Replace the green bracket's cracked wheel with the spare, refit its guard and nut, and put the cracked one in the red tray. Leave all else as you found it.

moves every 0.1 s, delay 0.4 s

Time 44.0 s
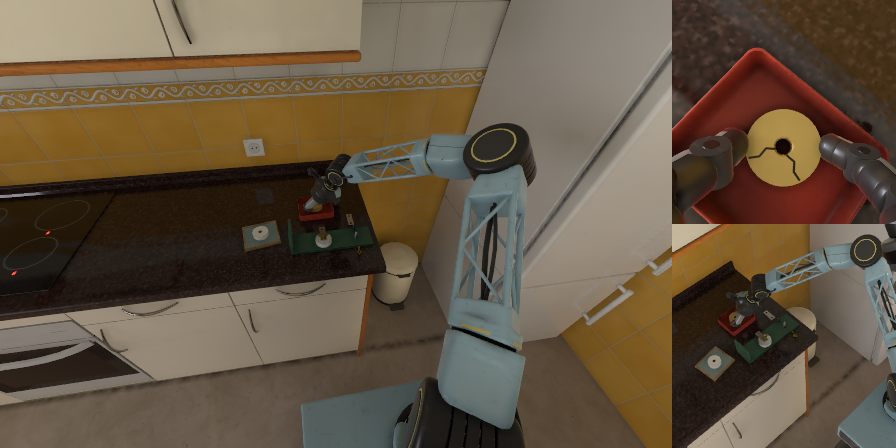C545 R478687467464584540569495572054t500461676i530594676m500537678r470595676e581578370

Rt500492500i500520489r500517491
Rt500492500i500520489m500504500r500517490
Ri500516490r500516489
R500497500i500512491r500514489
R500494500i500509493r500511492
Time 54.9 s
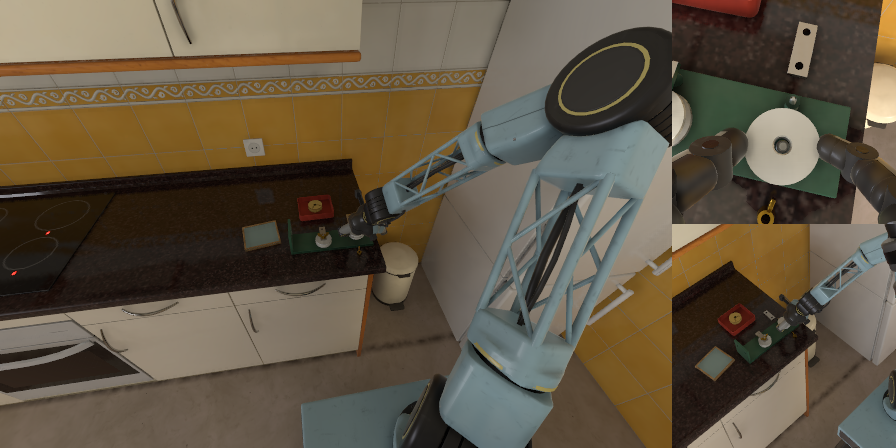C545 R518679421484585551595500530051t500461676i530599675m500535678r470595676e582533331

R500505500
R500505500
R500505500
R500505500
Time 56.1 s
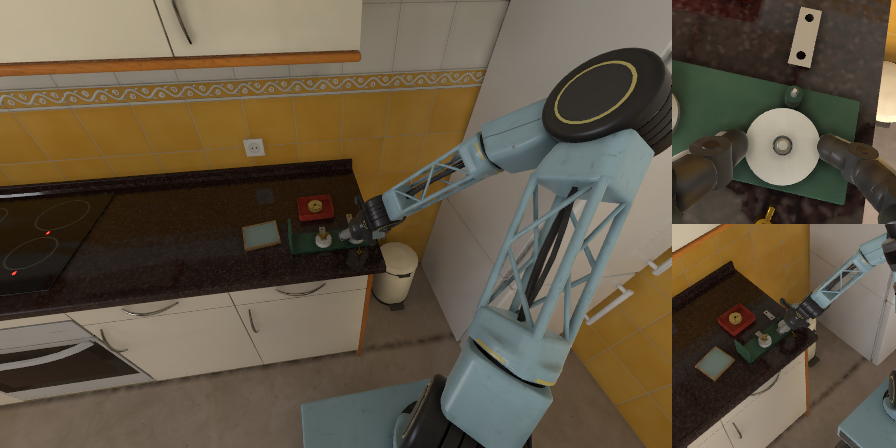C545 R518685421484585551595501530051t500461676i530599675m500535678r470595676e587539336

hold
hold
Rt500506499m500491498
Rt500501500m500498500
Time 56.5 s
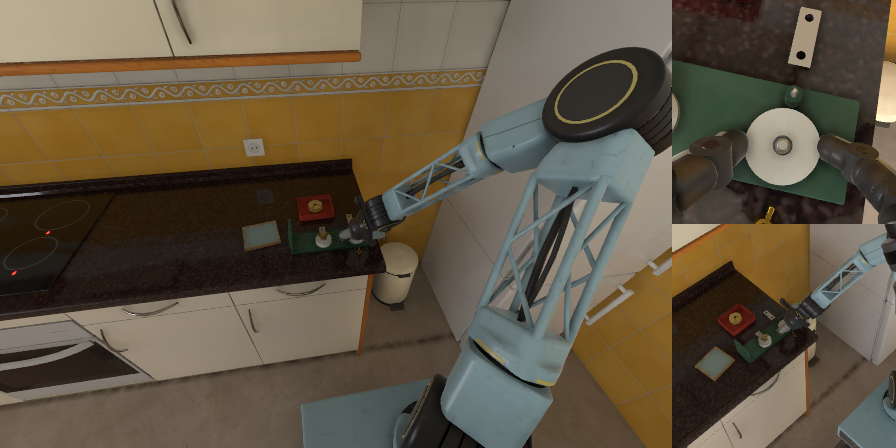C545 R518685421484585551595500530051t500461676i530599675m500535678r470595676e586539336

Rt500499500m500501500
hold
Rt500499500
Rt500499500m500501500
Rt500495500m500504500
Rt500492500i500511493m500508500r500513493
Rt500491500i500518488m500507500r500517491
Ri500519487m500504500r500517490
Ri500515489r500516489
Rt500500501i500510492r500515489
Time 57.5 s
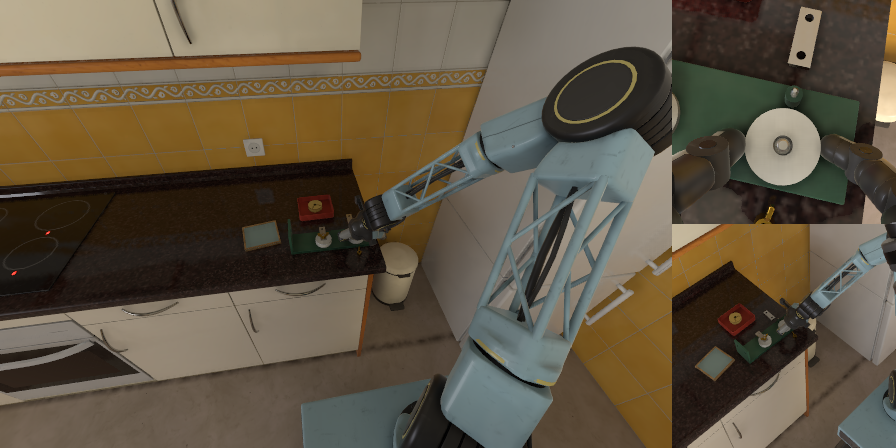C545 R518685421484585551595500530058t500458676i530599675m500539678r470595676e586539336

Rt500502500m500498500
Rt500506500i500499500m500492499r500502498
Rt500509499i500493506m500486498r500494505
Rt500502500i500502498m500502500r500501499
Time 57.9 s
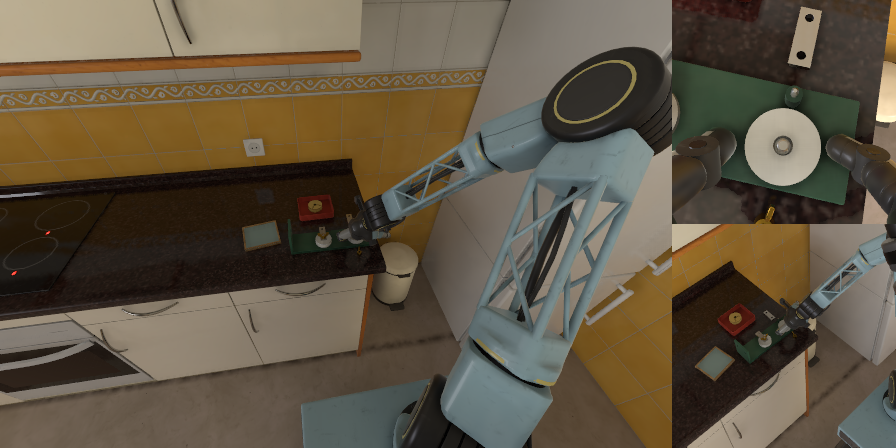C545 R518685421484585551595500530070t500450676i530620661m500544678r470616664e586539336

R500499500i500504497
R500496500m500510501
R500491500m500504500
R500486500r500501499
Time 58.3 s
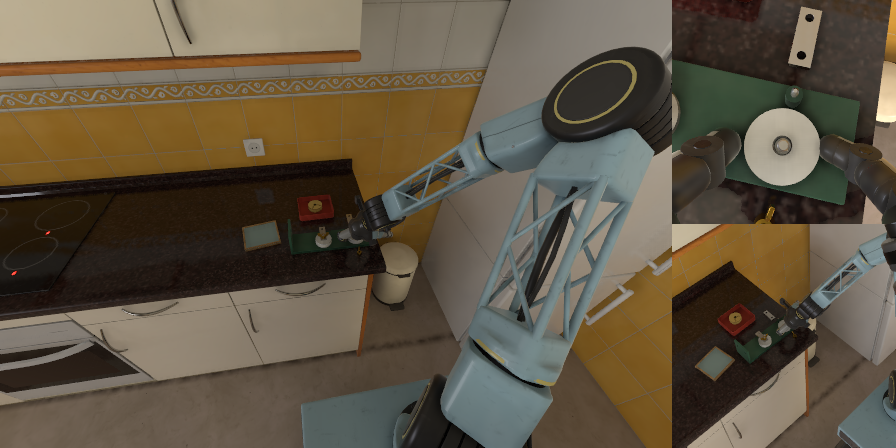C545 R518685421484585551595500530057t500456676i530620661m500535677r470620661e586539336

R499483499
R500482500
R500485500
R500492500
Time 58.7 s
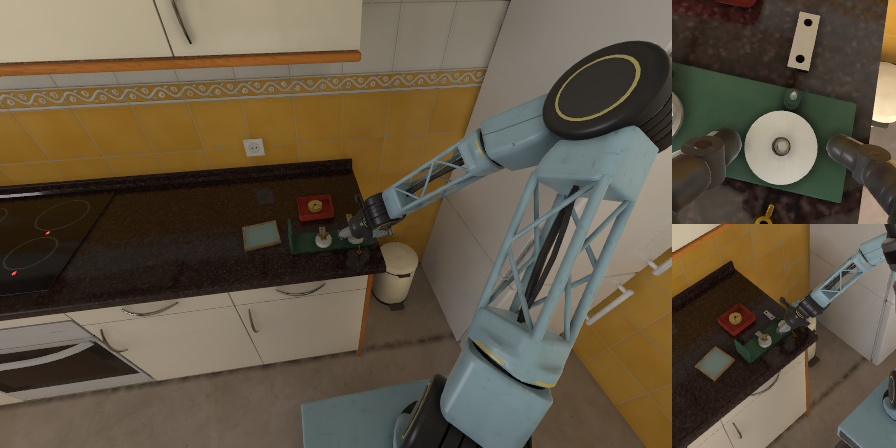C545 R518683421484585551595500530067t500454676i530625657m500544678r470624658e585537334

hold
hold
hold
Rt500498501m500501501
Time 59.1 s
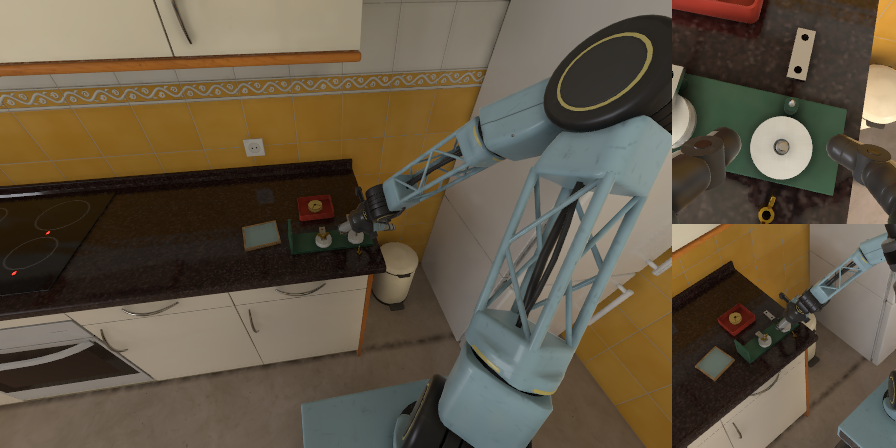C545 R518676421484585551595500530066t500454676i530625657m500544678r470624657e578530328

Rt500489503m500511503
Rt500473504m500521503
Rt500461501m500537501
Rt500466498m500536497
hold
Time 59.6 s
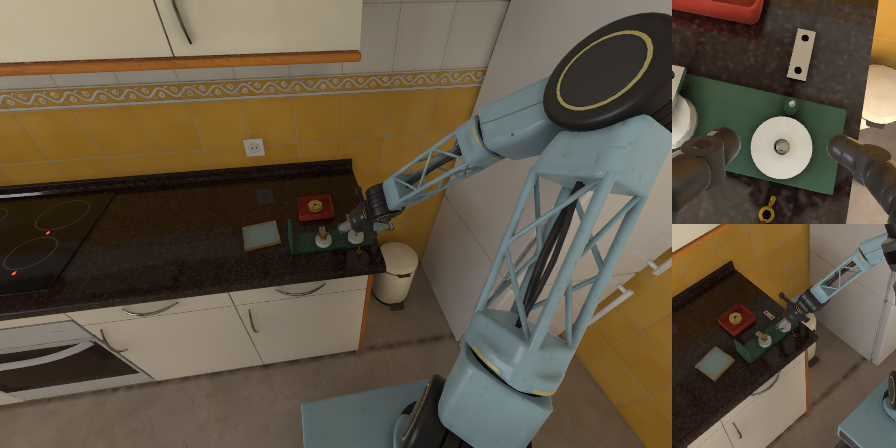C545 R518676421484585551595500530069t500453676i530625657m500545678r470624657e578529327

Rt500488497m500511497
hold
hold
R500497501t500501499m500497500
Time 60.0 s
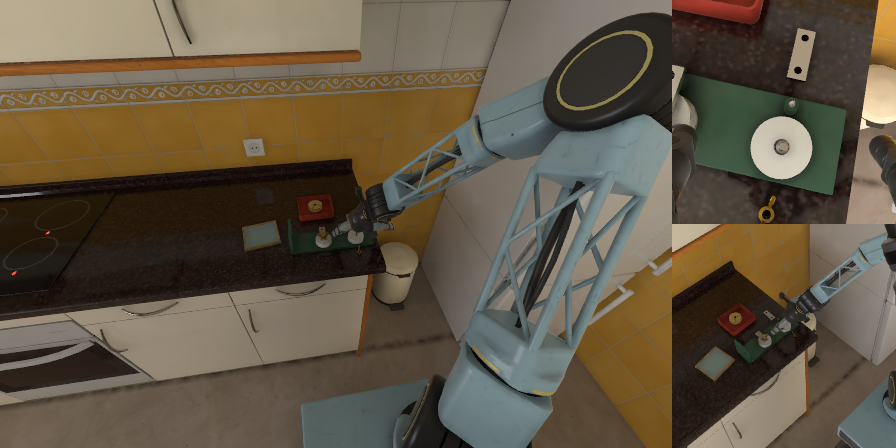C545 R518676421484585551595500530145t500416679i530625657m500584680r470624657e578529327

R500495501499500500500t500505499m500493500
R500494503497500499500t500508499m500490500e486493496
R499494506496501499500t500510499m500490500e484494498
R498494510496502498500t500510500m500490500e489498502
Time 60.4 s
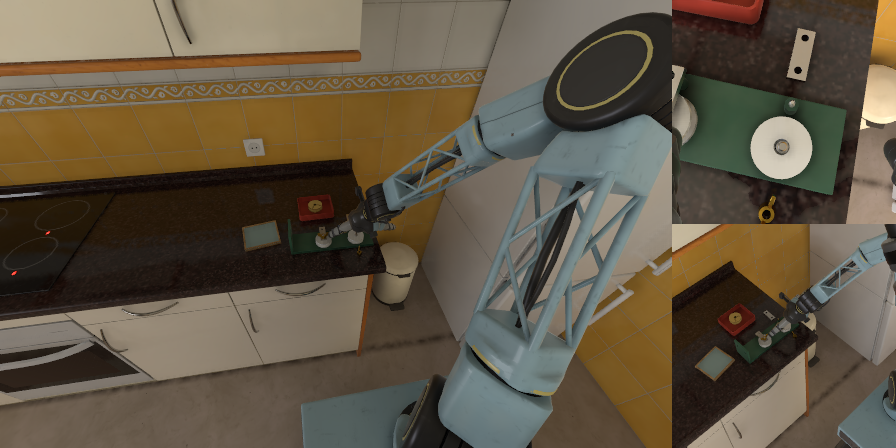C545 R518676420484585551595500530152t500408676i530625657m500590678r470624657e578529327

R497495511495502498500t500509500m500490500e498503507
R498498512493502498500t500507500m500489500e509511513
R498499513492502498500t500506500m500489500
R497501514491503497500t500507500m500489500
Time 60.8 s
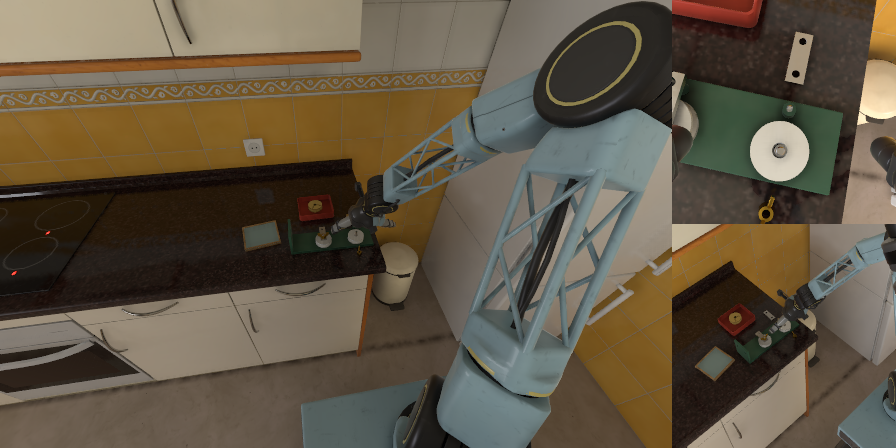C545 R518673422485587547596501529136t500418676i530625657m500578678r470624657e573527326

R496501516491503497500t500507500m500489500
R496503517490503497500t500508500m500488500
R497504518490503498500t500508500m500488500
R497505518490503498500t500509499m500488497
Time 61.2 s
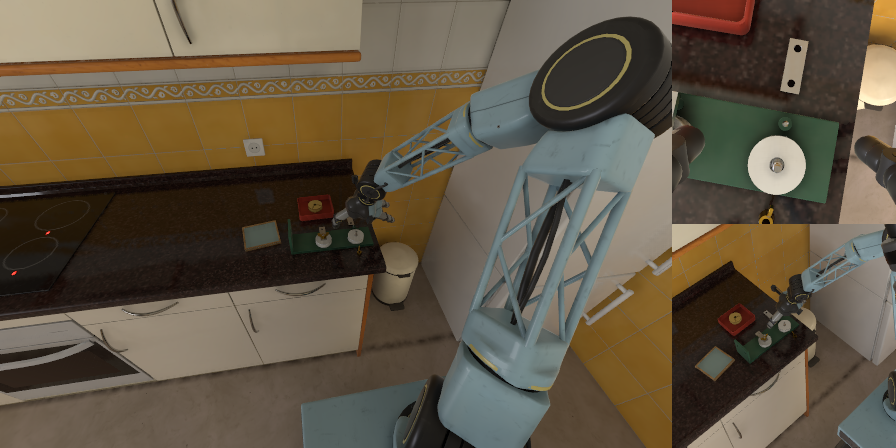C545 R517673427489592539597500526115t500427676i530625657m500565678r470624657e575531331

R496507518490503497500t500509499m500489492
R496508518490503497500t500509499m500489487
R496509517490503498500t500510500m500490485
R497510515491503498500t500510500m500490489
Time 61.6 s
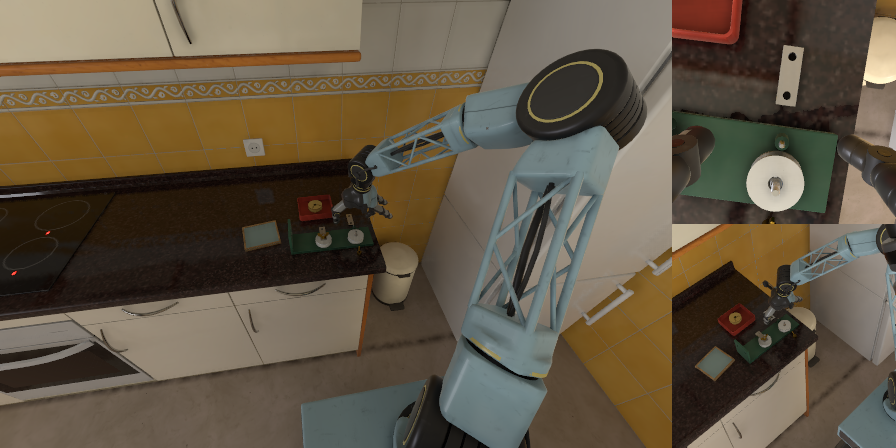C545 R516674434494597525598501521093t500435676i530625657m500551678r470624657e580540341

R498511513493502498500t500510497m500490495
R498511511494502499500t500511491m500497499
R499511508495502499500t500511486m500496500
R499511506496501499500t500511485m500496500
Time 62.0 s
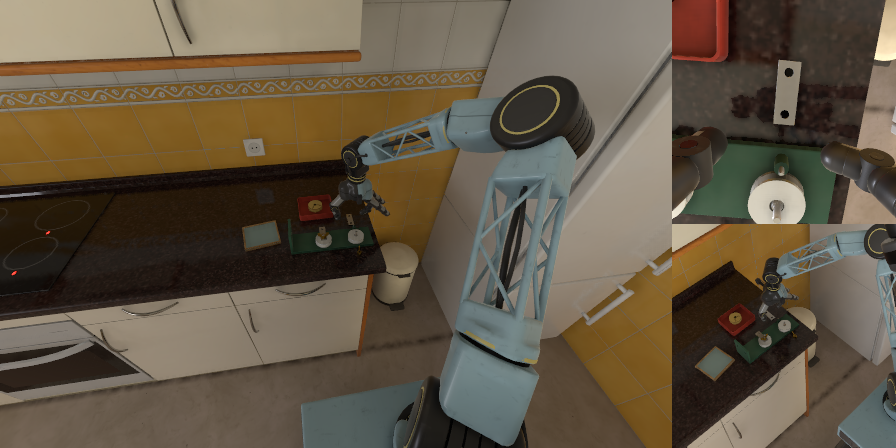C545 R514678441498599511599501517067t500445676i530625657m500535663r470624657e579552353

R498510505498501499500t500510490
R500508503t500508495
R500506502500500500500t500507499
R500505500t500495504m500498499
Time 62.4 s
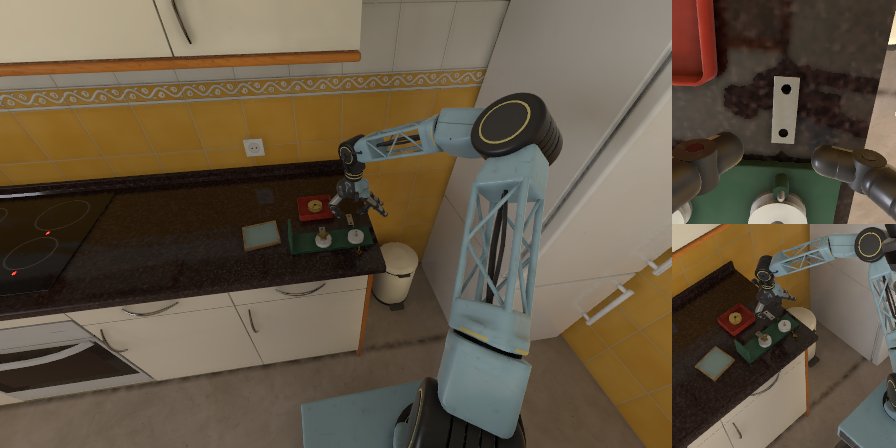C545 R513682445499600502599500514046t500460665i530625657m500529660r470624657e577560361

R500505500t500498502i500498502m500495498r500497503
R500503500t500503500i500500499m500501500r500501500
Rt500506498m500502501
Rr500501499
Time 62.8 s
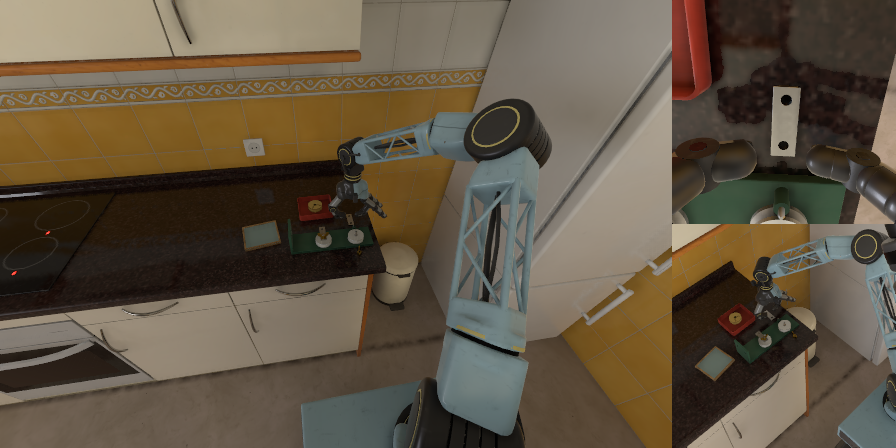C545 R513686446500600500599500514033t500469657i530625657m500526660r470624657e576564364

Ri500503497
R500501500i500503497
R501507500499501500500i500503497r500502498
R502513500
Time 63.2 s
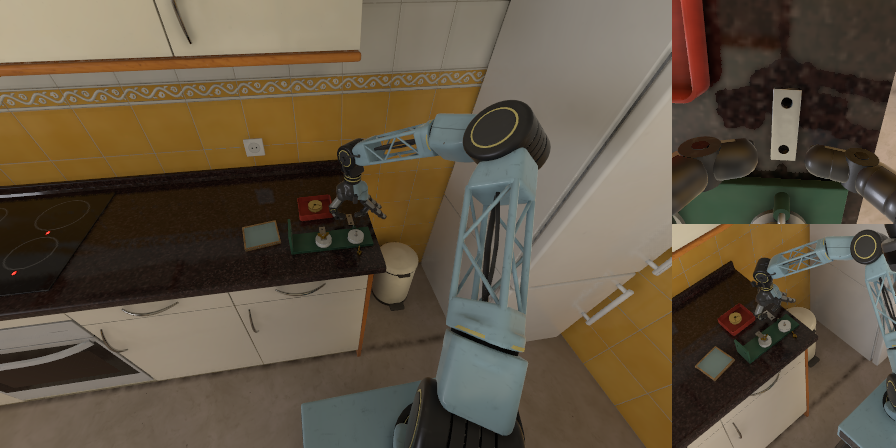C545 R513687446500600500599500514032t500470658i530621660m500525660r470624657e576564364

R502515500i500503497
R501512500i500506495
R500507500
hold
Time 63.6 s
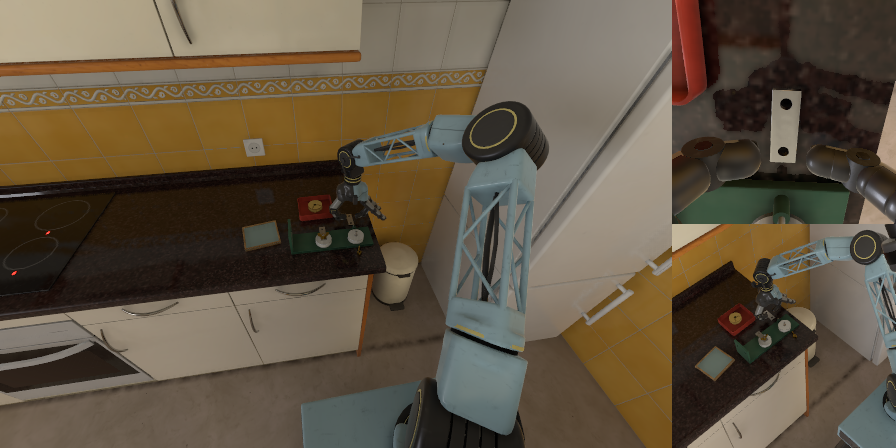C545 R514689446500600499599500513031t500472658i530619662m500526660r470623659e576565365

Ri500503497
Rt500502500m500498500r500502498
Rt500505500m500495500
Rm500495500
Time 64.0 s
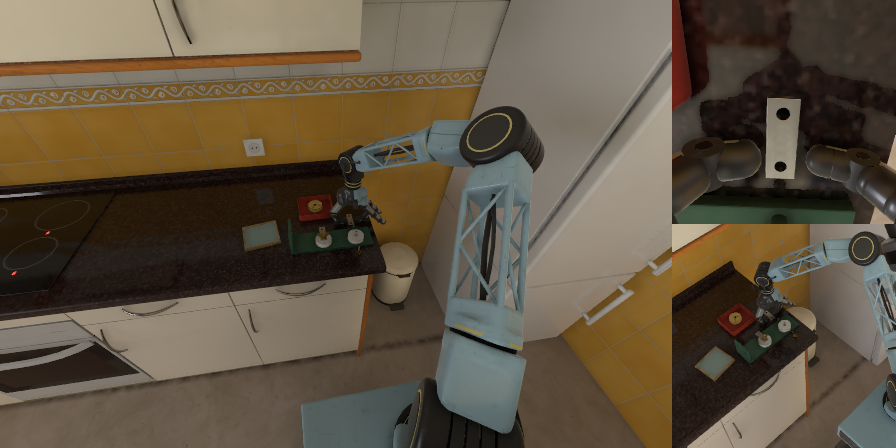C545 R514693446500600499599500513031t500472658i530623659m500526660r470623659e576568366

Rt500504500m500495500
Rt500503500m500495500
Rt500503500m500495500
Rt500503500m500495500
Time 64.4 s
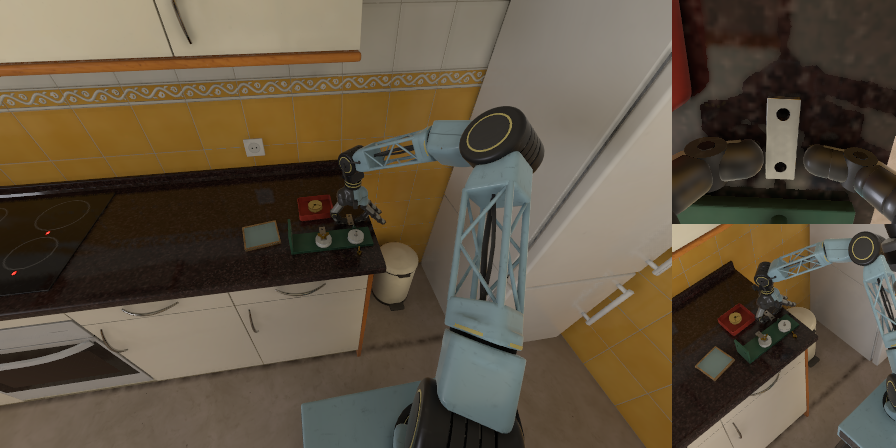C545 R514693446500600499599500513025t500474658i530621660m500523660r470622659e576568366

Rt500499500m500499500
Rt500502498i500502498m500495497r500501499
Ri500501499r500499500
Rt500504498i500500499m500494497
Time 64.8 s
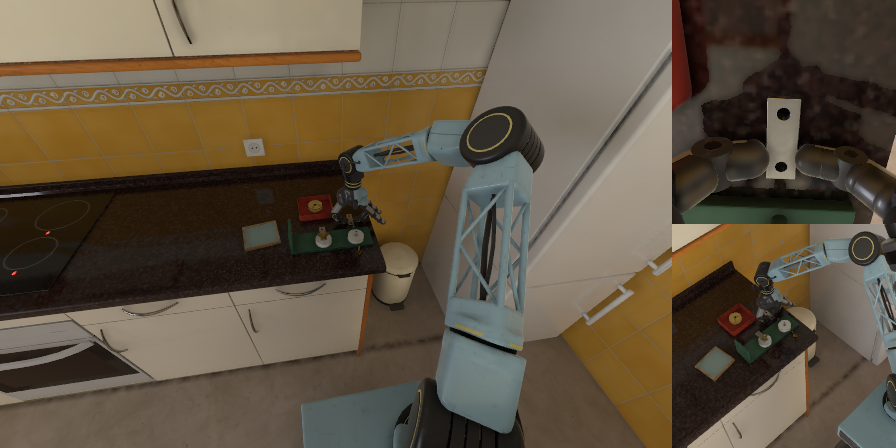C545 R514693446500600499599500513016t500478658i530621660m500517661r470622659e576568366

Rt500503499i500501499
Ri500501499m500495499r500503498
hold
R499500499
R499499499
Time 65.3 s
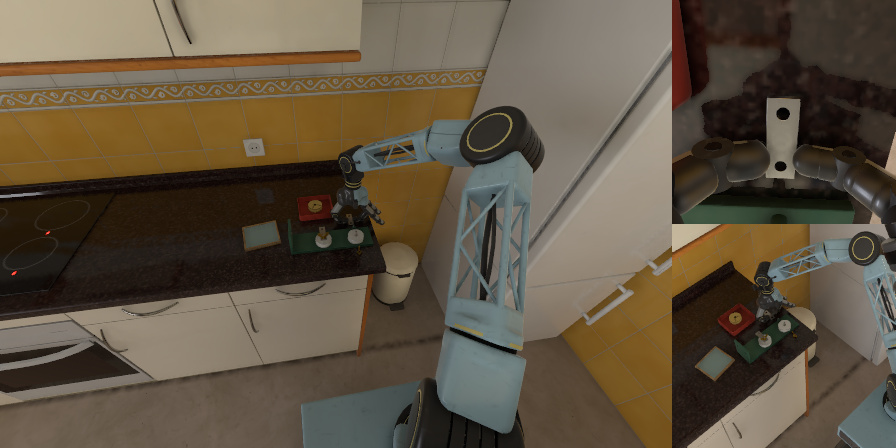C545 R514693446500600499599500513015t500478657i530618663m500516659r470617664e576568366

R500498500
R500496500
R500493500t500505498m500494497r500499501
R500490500i500502498m500493497r500498501
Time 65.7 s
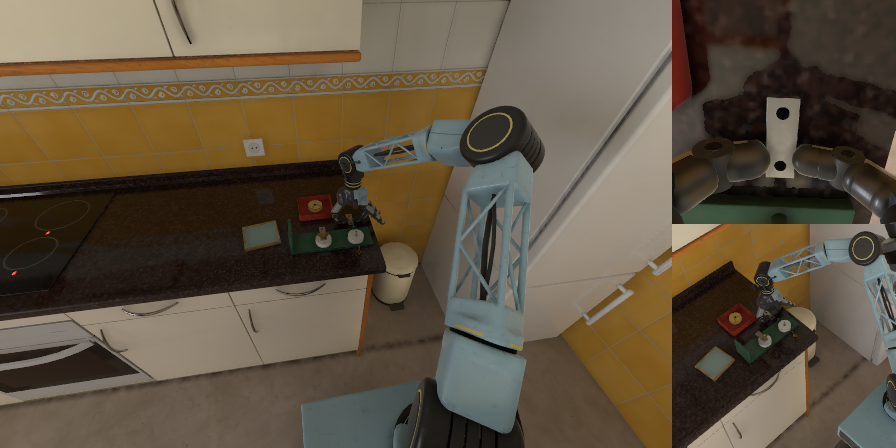C545 R514693446500600499599500513015t500478658i530617664m500516660r470620661e576568366

R501485499t500506498m500492496
R501480496t500506497i500502498m500491495r500498501
R501477492t500507497i500503498m500490495r500494504e499482489
R501477490m500489494e499481487
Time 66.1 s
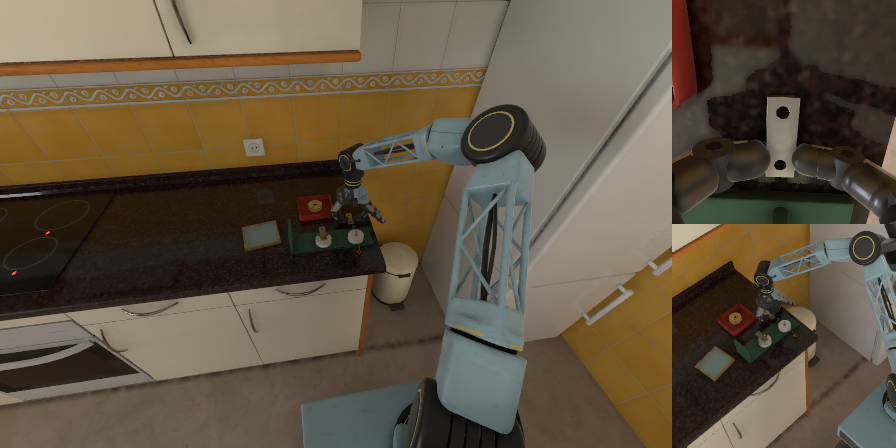C545 R514691446500600499599500513014t500478658i530617664m500516660r470620661e576567366

R501481491t500508496i500503498m500488494r500494504e501485489
R501487492e502491492
R501493495t500509495m500487493r500497502e501496496
Ri500499500m500486492r500497502e500499499
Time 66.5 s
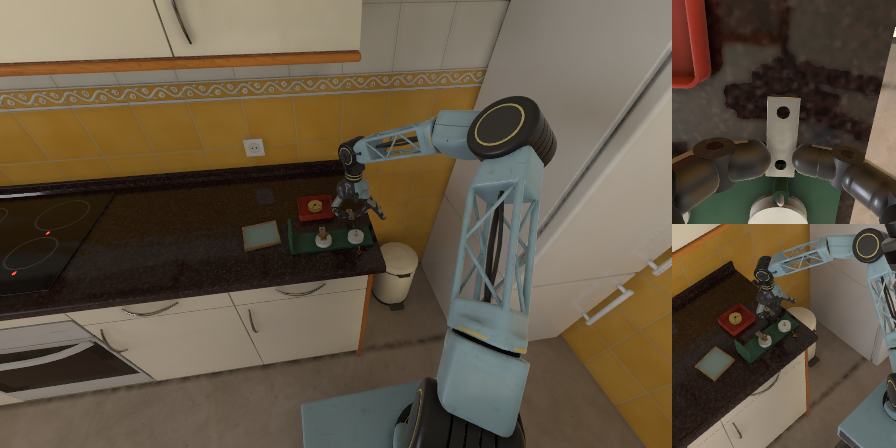C545 R514683444500600500599500513014t500479658i530615666m500516661r470615664e576562362

hold
R500500501500501500500t500510495i500497502m500484492r500497502
Rt500511494i500493504m500484491
Ri500492505m500483490r500497502
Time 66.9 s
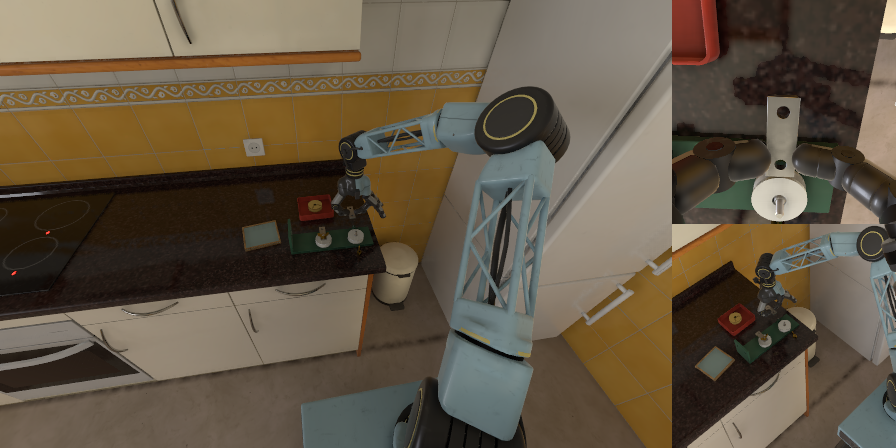C545 R514678441500600500599500513014t500479658i530617664m500516661r470611667e577557359

R500500498
R501500493500499500500t500512493i500495503m500482489r500497502
R502499487
R504499478t500513492i500496502m500480488r500497502
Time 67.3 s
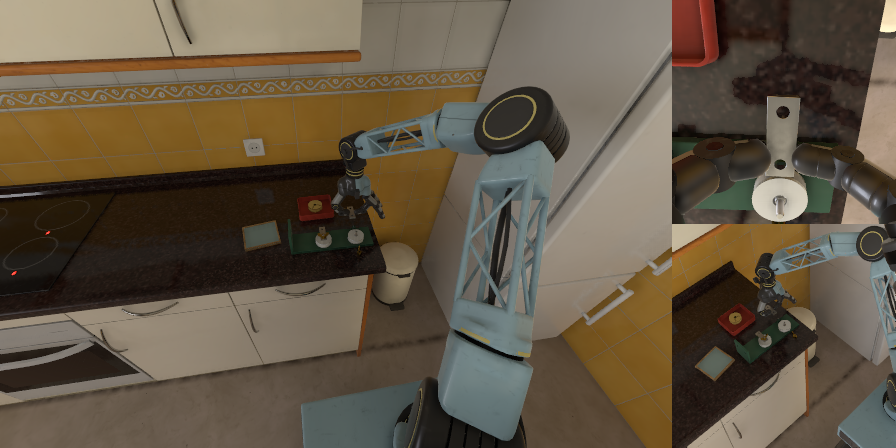C545 R514678442500600500599500512014t500479659i530611667m500516661r470608669e577557359

R505500472
R506501471500499500500t500514492i500497502m500479487r500497501
R505501475
R503502482t500515491i500497502m500478486r500498501
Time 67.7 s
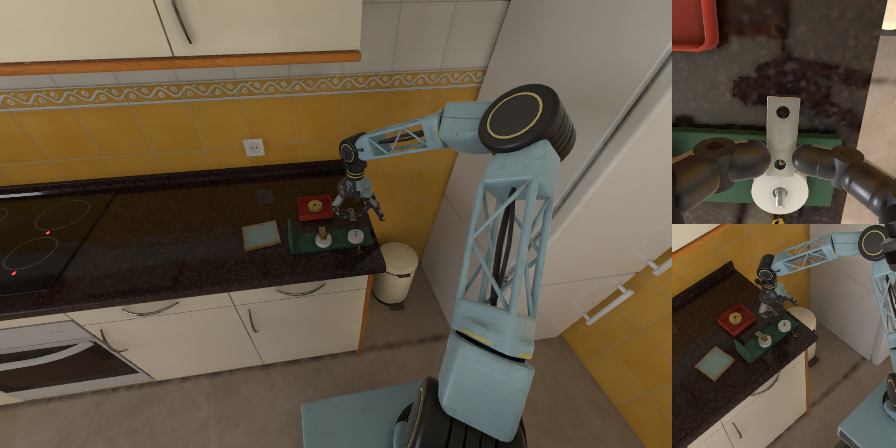C545 R515678438500600500599500513014t500479659i530605671m500516661r470605671e578556357

R502502488
R501502494t500516491i500497501m500476485r500498502
hold
Rt500517490i500497501m500475484r500496502
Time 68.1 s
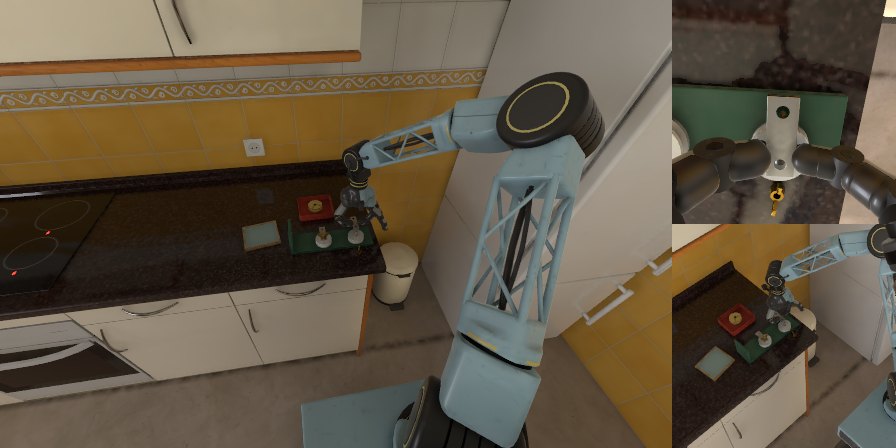C545 R517678427500600500599500514014t500479659i530602672m500516661r470601673e580550351

hold
Rt500518489i500498502m500474483
R500502500i500498502r500498501
R500503500
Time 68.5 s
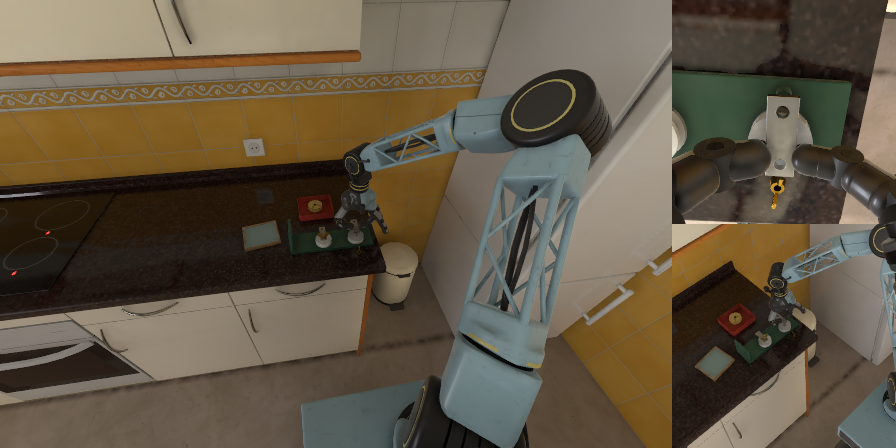C545 R517679424500600500599500514014t500479659i530599674m500516661r470600674e581548349

R500504500
R500504500
R500504500
R500504500
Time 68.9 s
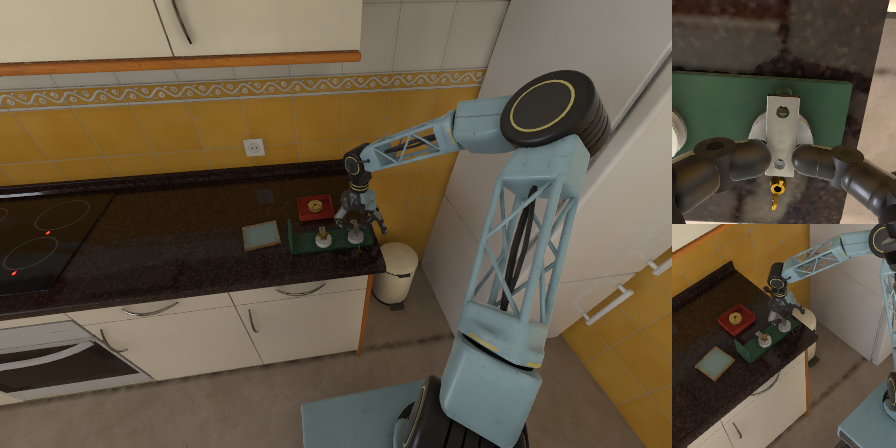C545 R517680424500600500599500514014t500479659i530597676m500516661r470597676e581549350

R500504500
R500504500
R500504500
R500504500
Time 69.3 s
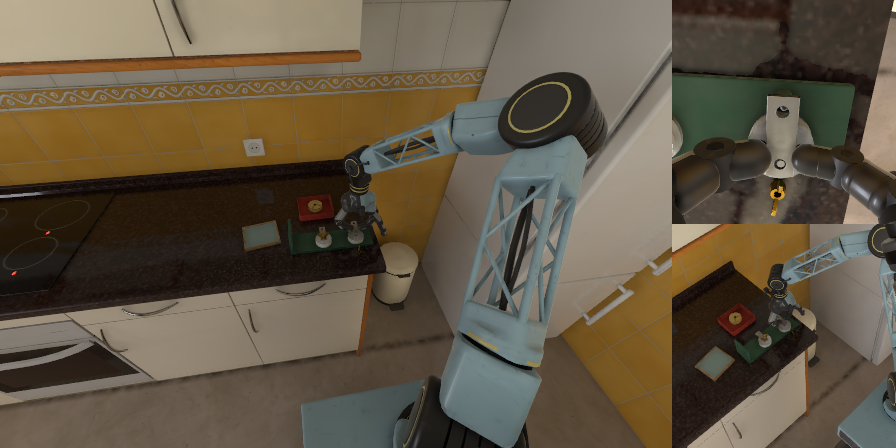C545 R517681424500600500599500514014t500479659i530596676m500516661r470596676e581550350

R500504500
R500504500
R500504499
R500503499
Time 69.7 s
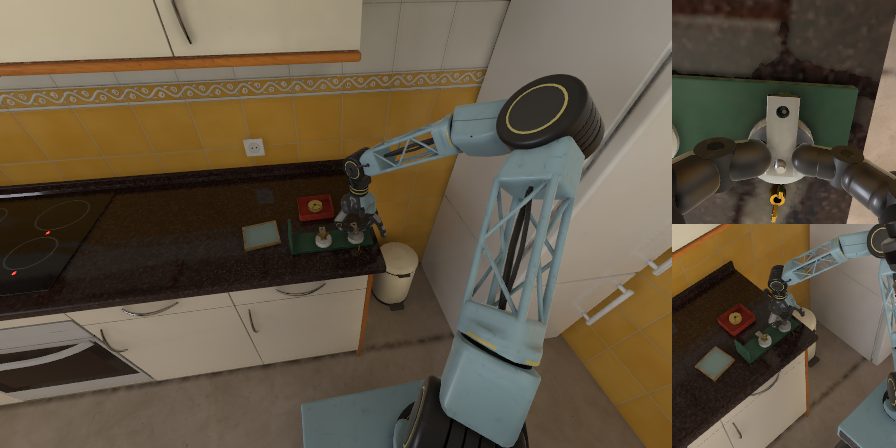C545 R517683424500600500599500514014t500479659i530596676m500516661r470596676e581551351

R500500500
hold
hold
hold
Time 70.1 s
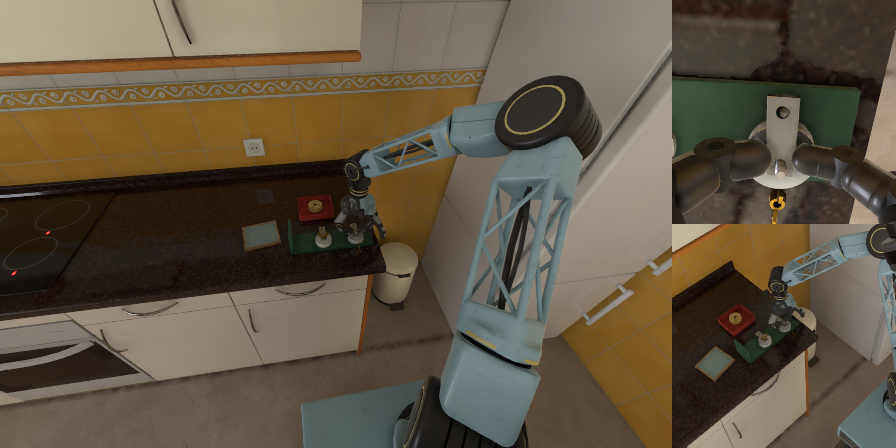C545 R517684425500600500599500514014t500479659i530596676m500516661r470596676e581551352

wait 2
Rt500517489i500499500m500475484r500499500
Rt500509495m500487493
Rt500499500i500501500m500499500r500501500
Ri500501500m500501500r500501500
Rt500499500
Rt500498500m500502500
Ri500501499m500503500r500502499
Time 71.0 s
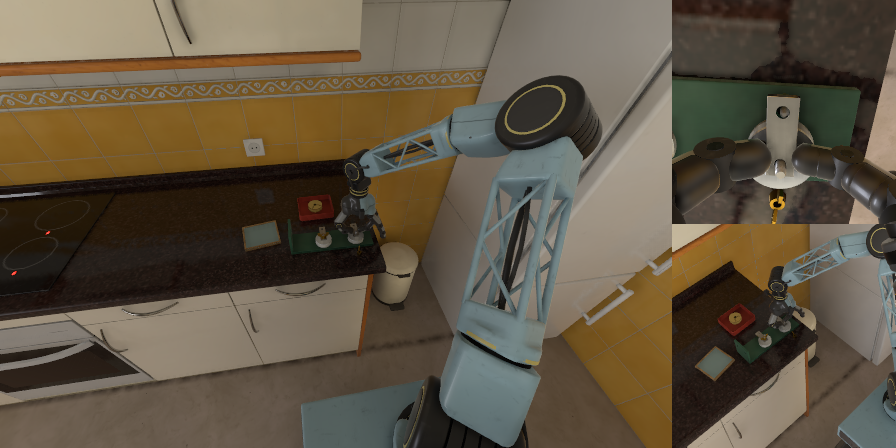C545 R517684424500600500599500514014t500479659i530595676m500516661r470595676e581551352

Rt500496500i500514492m500506500r500515492
Rt500494499i500517490m500508499r500517490
Rt500495499i500516490r500516490
Rt500497499i500515489r500513491
Ri500512490m500502500r500512491
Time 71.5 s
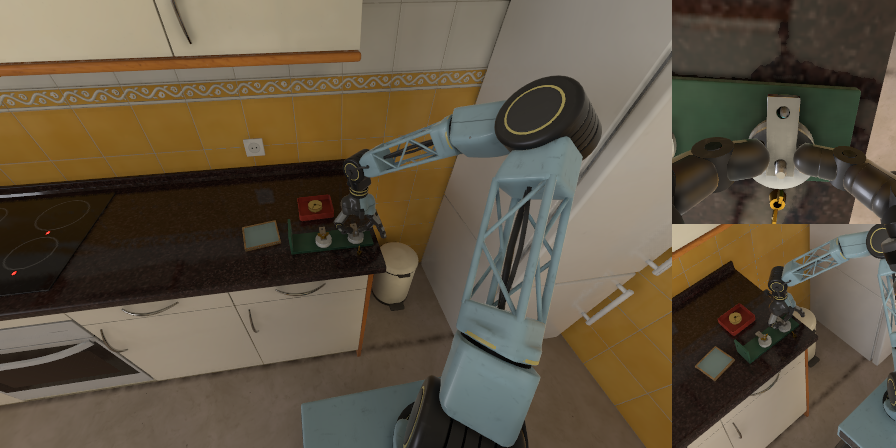C545 R517684424500600500599500514017t500477659i530596676m500517661r470596676e581551352

Ri500509493r500509493
R500498500i500505496
R500494499r500502498
R500490499
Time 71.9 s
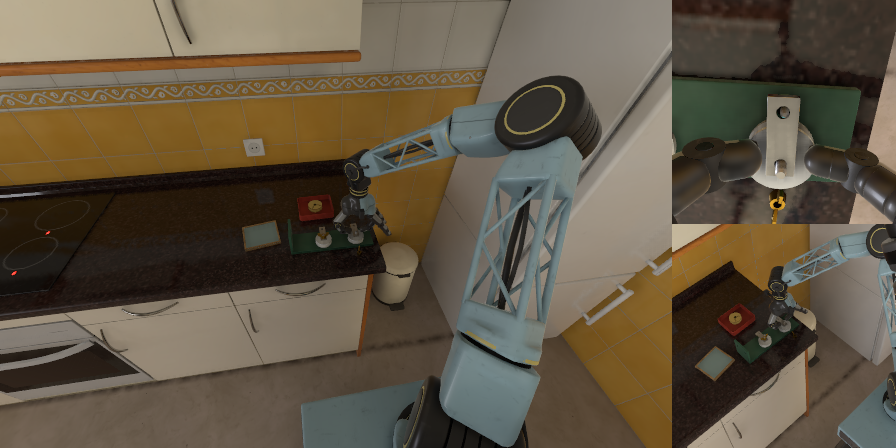C545 R517684424500600500599500514029t500472658i530615665m500525660r470615665e581551352

R501487500t500501500r500501499
R501488495m500499500
R501492485500502500500
R502499474500503500500
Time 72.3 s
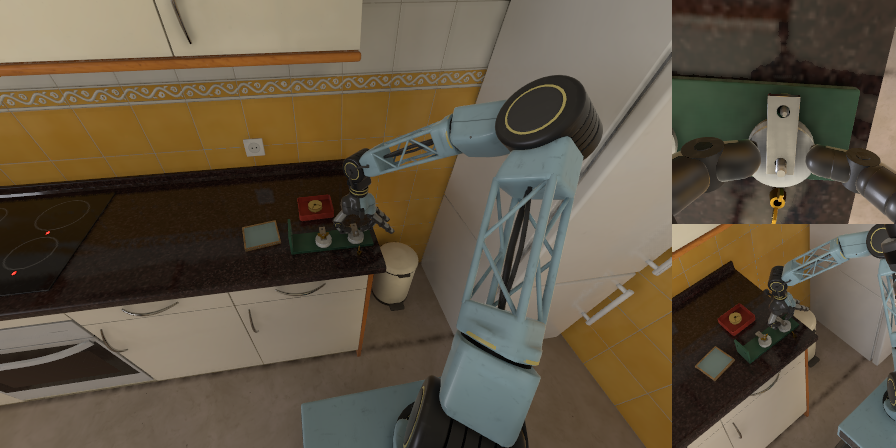C545 R517683424500600500599500514031t500472658i530625657m500525660r470624658e581551351

R503505467500503499500
R504511466500504500500
R504514469500504500500
R503514478
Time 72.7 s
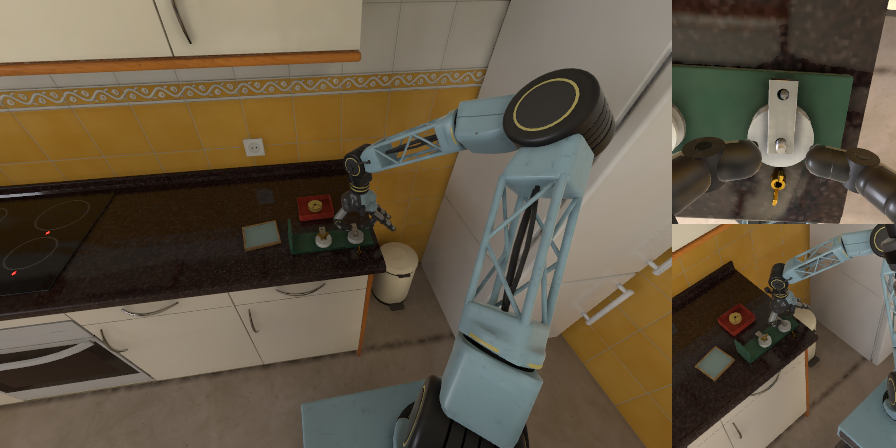C545 R517679422500600500599500513029t500472658i530624658m500525660r470624657e581547348

R501513488
R500509495
R500505497499501500500
hold
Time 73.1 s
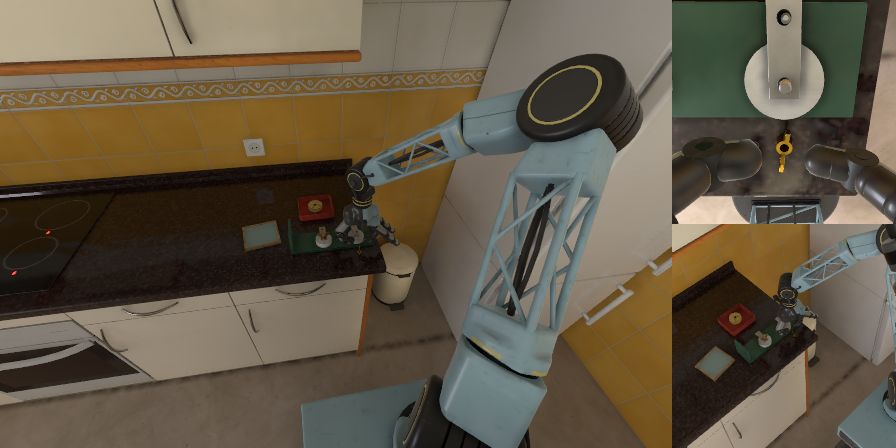C545 R519683408500600501600500507029t500473658i530624658m500525660r470624657e581542342

R500500500500500500500
hold
R501503501500503500500
R502509502500508500500
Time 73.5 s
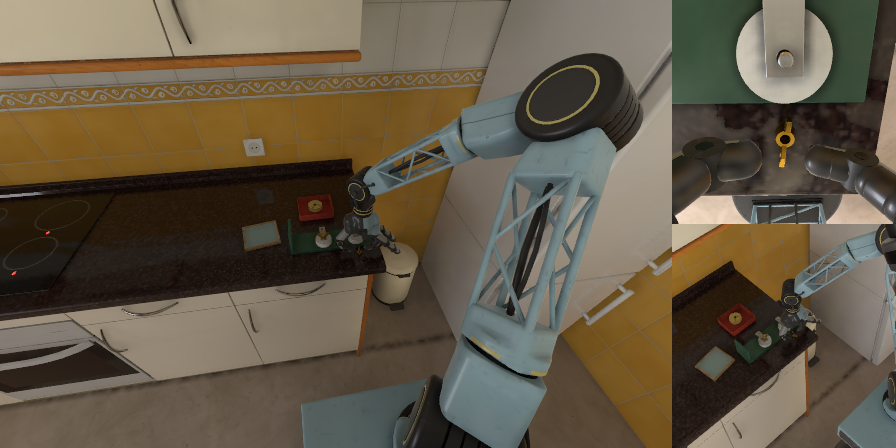C545 R519687405500600500600500507029t500473658i530624658m500525660r470624657e581542342

R502514502500508500500
R501516501
R501512500500501500500
R500506500
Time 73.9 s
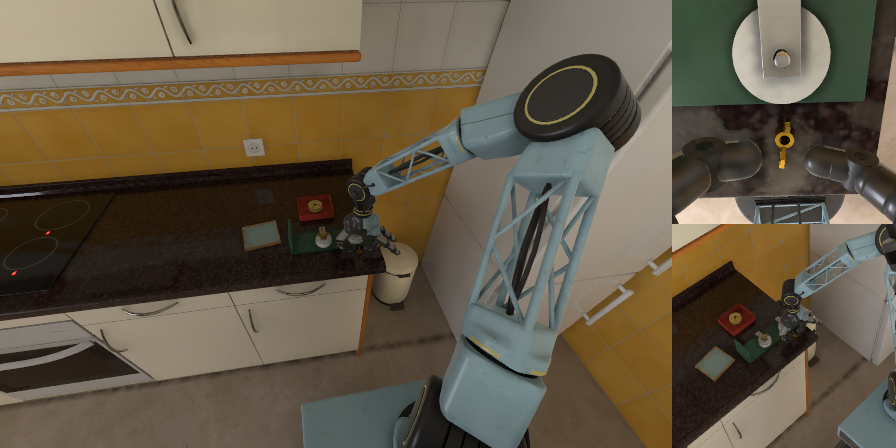C545 R519688405500600500600500503029t500473658i530624658m500525660r470624657e581542343

hold
Rt500501501m500499501
Rt500504501m500496501
hold
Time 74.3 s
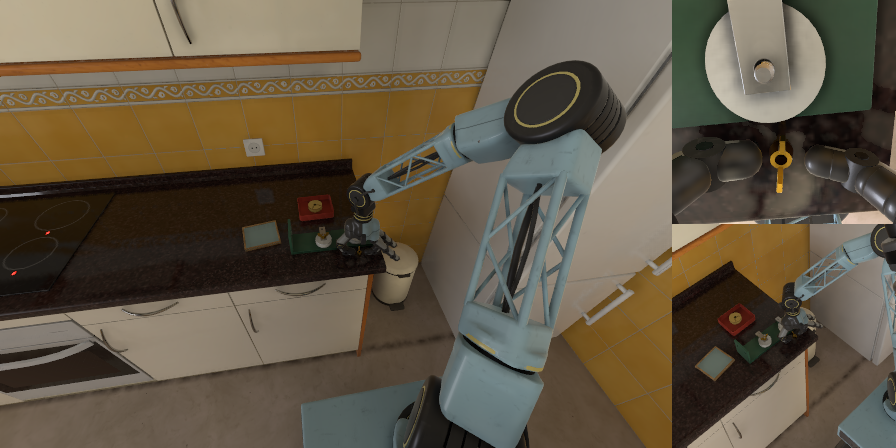C545 R520693405500600500600500498029t500473657i530624658m500524660r470624657e580545346

Rt500504500m500495500
Rt500504500m500495500
Rm500495500
Rt500503500m500495500
Rt500503500m500495500
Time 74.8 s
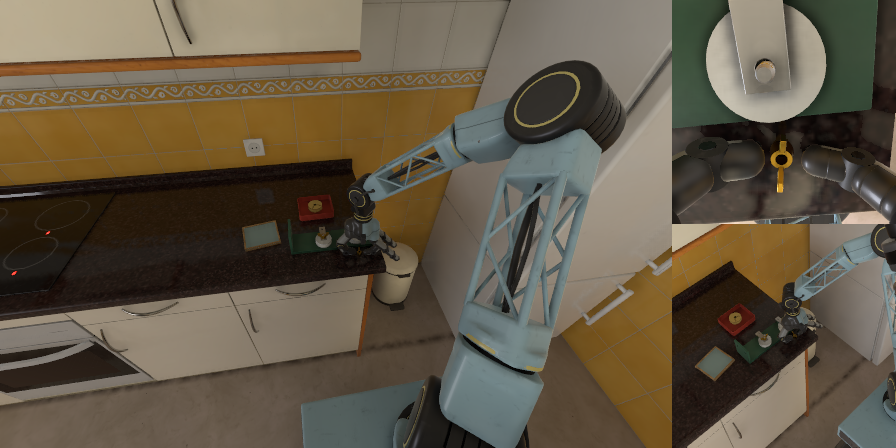C545 R520693405500600500600500498023t500475658i530624658m500522660r470624657e580545346

Rt500504500m500495500
Rt500500499m500499500
R500501499t500502498i500498502m500496497r500496504
Rt500504497i500494505m500492495r500493506
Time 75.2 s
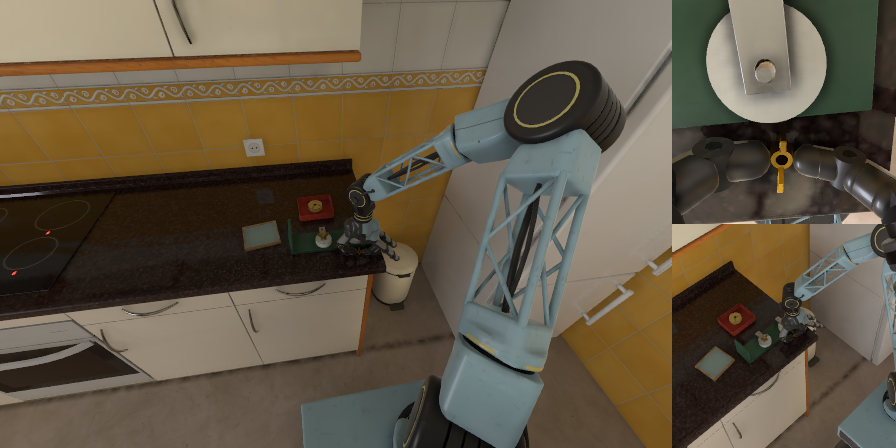C545 R520693405500600500600500498014t500479658i530624658m500516660r470624657e580545346

Ri500490508r500493506
Rt500505498m500491496r500492506
Ri500492506r500492506
Ri500492505r500492506
Ri500492505r500492505
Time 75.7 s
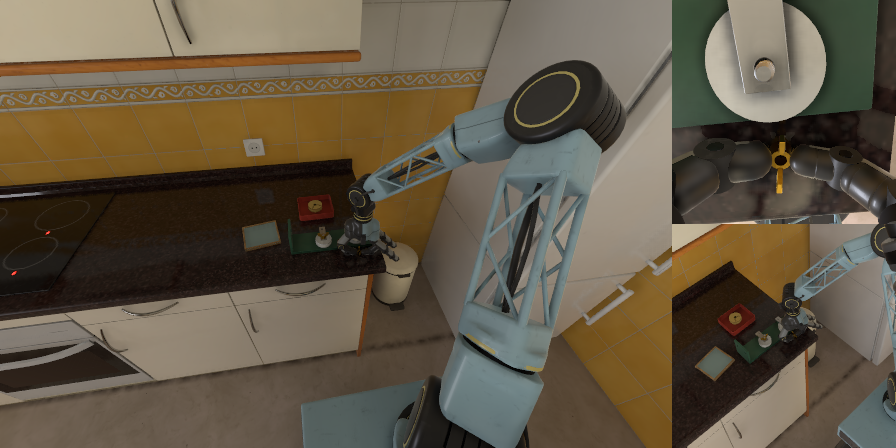C545 R520693405500600500600500498011t500480657i530622659m500514659r470621660e580545346

Ri500492505r500492505
R500499500i500492505r500494504
R500498500i500492504r500493504
R500496500
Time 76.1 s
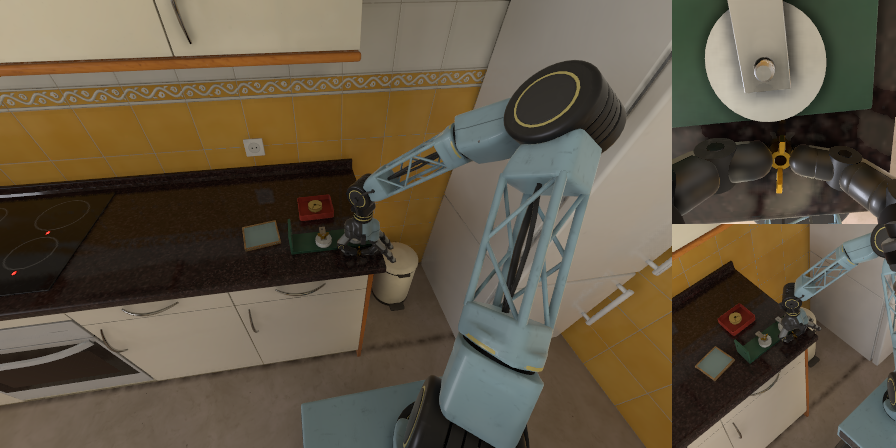C545 R520693405500600500600500498011t500480657i530611668m500514659r470612667e580545346

R500493500i500496502r500498501
R500490500i500496502r500498501e498493493
R499487501500502500500
R497484504500507500500
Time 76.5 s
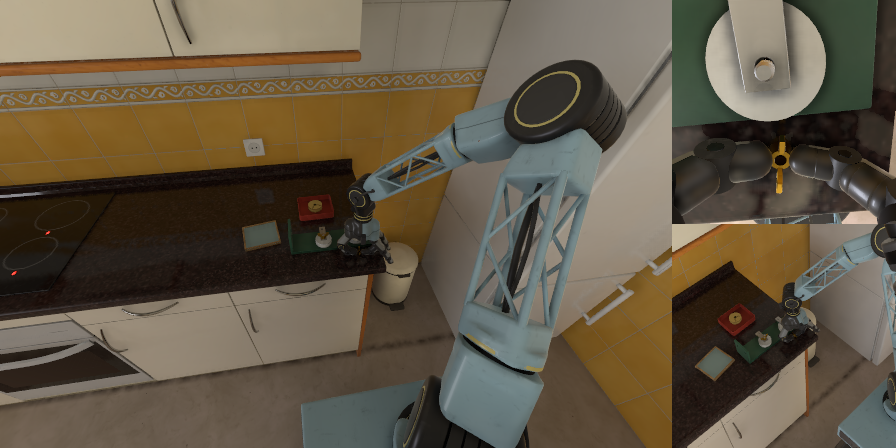C545 R520693405500600500600500498011t500480657i530601674m500514659r470604673e580544346

R496481507500513500500
R494482512500520501500
R492485515500526501500
R491488517500529500500
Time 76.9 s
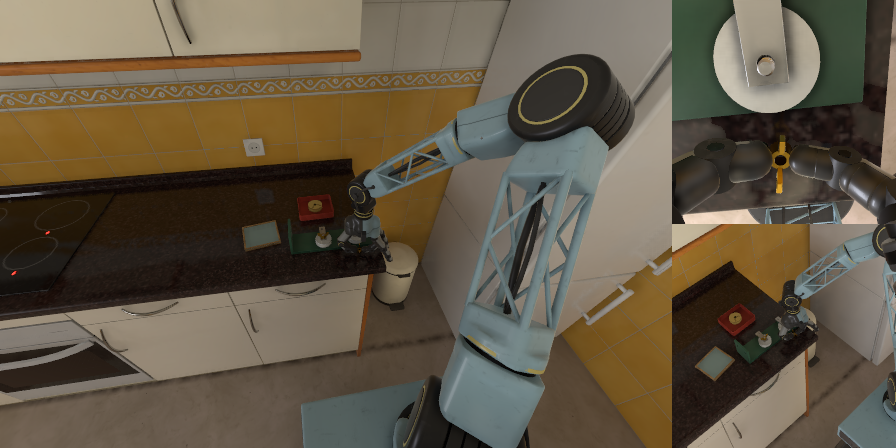C545 R519689405500600500600500497011t500480657i530596676m500514659r470600674e579542343

R490489517500529500500
R491491515500526500500
R494493512500521500500
R495495508501515500500
